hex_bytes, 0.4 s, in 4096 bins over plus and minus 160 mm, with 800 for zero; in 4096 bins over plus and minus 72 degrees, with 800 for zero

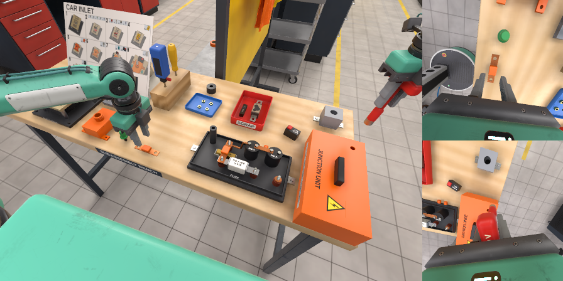R 431 327 396, 1 100 0, 100 -1 5, 21. L -213 477 408, 0 100 0, 38 0 92, 33. Base. Camera 543, 0 77 64, 100 0 0

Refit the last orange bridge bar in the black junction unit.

800800800800800800FFF80B8079B8800800800B45800800800
